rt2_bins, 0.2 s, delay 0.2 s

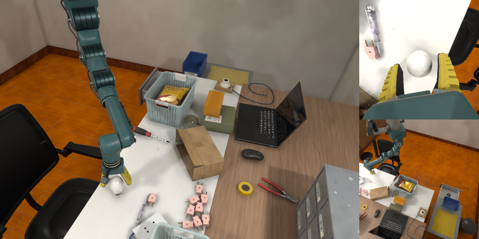R 498 -61 512, 0 0 -100, -32 -95 0, 80. Base. Camera 1181 -146 1439, -67 36 -66, 44 90 4

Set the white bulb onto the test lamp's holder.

0 128 128 128 128 128 128 34 128 128 128
